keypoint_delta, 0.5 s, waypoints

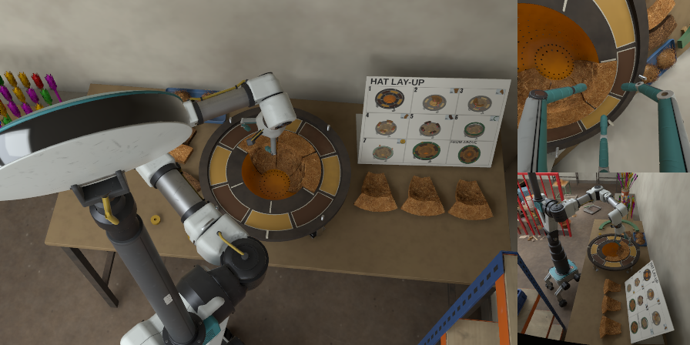R -22 1588 988, -14 92 36, -24 -39 89, 79, tips 0 -45 200, 40 23 200, -40 23 200. Base. Camera 1748, -2 88 47, 100 2 0

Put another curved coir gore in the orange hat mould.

R594481435425488521599508499t500499500i500500500m500500500 B500500500
